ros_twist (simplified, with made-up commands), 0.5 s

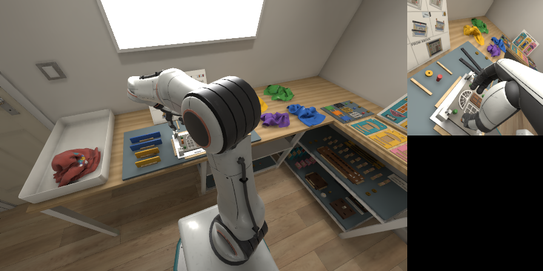R 583 52 146, 1 -2 -100, 13 -99 2, 63, tips 21 23 177, 33 107 178, 9 107 178, -14 57 94, -30 55 84. Base. Camera 16 130 669, 64 -23 -74, -34 -94 0

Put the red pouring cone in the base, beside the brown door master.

twist: {linear: {x: 0.053, y: -0.022, z: 0.002}, angular: {x: 0.01, y: 0.01, z: 0.17}}
gripper: {position: 0.030}
thumb: {thumb_x: 0.000, thumb_y: 0.030, thumb_z: 0.000}
index: {index_x: 0.000, index_y: -0.023, index_z: 0.000}
middle: {middle_x: 0.000, middle_y: -0.023, middle_z: 0.000}
ring: {ring_x: 0.000, ring_y: 0.000, ring_z: 0.000}
little: {little_x: 0.000, little_y: 0.000, little_z: 0.000}
cmd_vel: {linear: {x: 0.000, y: 0.000}, angular: {z: 0.000}}
